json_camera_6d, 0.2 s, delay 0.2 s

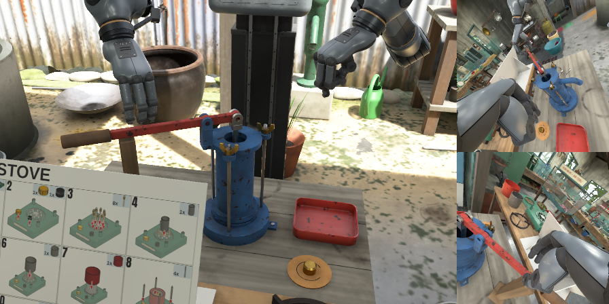R -167 -81 821, 0 85 52, 42 47 -77, 31, tips 17 23 123, 26 71 124, 6 71 124, -15 72 121. L 207 -125 872, 0 86 50, 92 -20 34, 0, tips 25 -43 81, 24 -48 124, 6 -44 75, -13 -40 67. Base. Camera 685, 0 -86 -51
{"right": {"position": [-0.167, -0.081, 0.821], "rotation": [0.905, -0.223, 0.361, 0.425, 0.471, -0.773], "gripper": 0.031, "thumb": [0.017, 0.023, 0.123], "index": [0.026, 0.071, 0.124], "middle": [0.006, 0.071, 0.124], "ring": [-0.015, 0.072, 0.121]}, "left": {"position": [0.207, -0.125, 0.872], "rotation": [-0.396, -0.462, 0.794, 0.918, -0.201, 0.342], "gripper": 0.000, "thumb": [0.025, -0.043, 0.081], "index": [0.024, -0.048, 0.124], "middle": [0.006, -0.044, 0.075], "ring": [-0.013, -0.040, 0.067]}, "base": [0.000, 0.000, 0.000]}

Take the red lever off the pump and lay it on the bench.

{"right": {"position": [-0.168, -0.054, 0.836], "rotation": [0.902, -0.224, 0.369, 0.432, 0.463, -0.774], "gripper": 0.032, "thumb": [0.017, 0.023, 0.123], "index": [0.025, 0.071, 0.125], "middle": [0.006, 0.072, 0.124], "ring": [-0.015, 0.071, 0.121]}, "left": {"position": [0.207, -0.125, 0.872], "rotation": [-0.396, -0.462, 0.794, 0.918, -0.201, 0.342], "gripper": 0.000, "thumb": [0.025, -0.043, 0.081], "index": [0.023, -0.049, 0.125], "middle": [0.006, -0.044, 0.075], "ring": [-0.013, -0.040, 0.067]}, "base": [0.000, 0.000, 0.000]}
